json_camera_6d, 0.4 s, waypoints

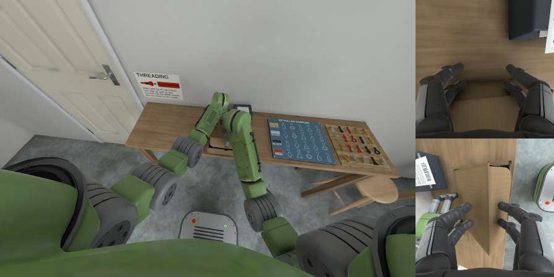R 120 -3 732, 5 23 97, -14 97 -22, 46, tips 18 -30 147, 18 32 147, -18 33 147, -18 -30 146. L 101 -83 894, 17 38 91, 98 7 -21, 76, tips 18 46 147, 18 -46 147, -18 -46 146, -18 46 146. Base. Camera 751, 0 -55 -84
{"right": {"position": [0.120, -0.003, 0.732], "rotation": [0.989, 0.120, -0.083, -0.135, 0.967, -0.217], "gripper": 0.046, "thumb": [0.018, -0.030, 0.147], "index": [0.018, 0.032, 0.147], "middle": [-0.018, 0.033, 0.147], "ring": [-0.018, -0.030, 0.146]}, "left": {"position": [0.101, -0.083, 0.894], "rotation": [0.142, -0.921, 0.362, 0.975, 0.068, -0.210], "gripper": 0.076, "thumb": [0.018, 0.046, 0.147], "index": [0.018, -0.046, 0.147], "middle": [-0.018, -0.046, 0.146], "ring": [-0.018, 0.046, 0.146]}, "base": [0.000, 0.000, 0.000]}

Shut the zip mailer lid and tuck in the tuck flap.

{"right": {"position": [0.120, 0.007, 0.756], "rotation": [0.989, 0.120, -0.087, -0.128, 0.987, -0.099], "gripper": 0.045, "thumb": [0.018, -0.031, 0.147], "index": [0.018, 0.030, 0.147], "middle": [-0.018, 0.029, 0.146], "ring": [-0.018, -0.031, 0.146]}, "left": {"position": [0.102, -0.082, 0.893], "rotation": [0.141, -0.923, 0.357, 0.975, 0.067, -0.211], "gripper": 0.076, "thumb": [0.018, 0.046, 0.147], "index": [0.018, -0.046, 0.147], "middle": [-0.018, -0.046, 0.146], "ring": [-0.018, 0.047, 0.147]}, "base": [0.000, 0.001, 0.000]}
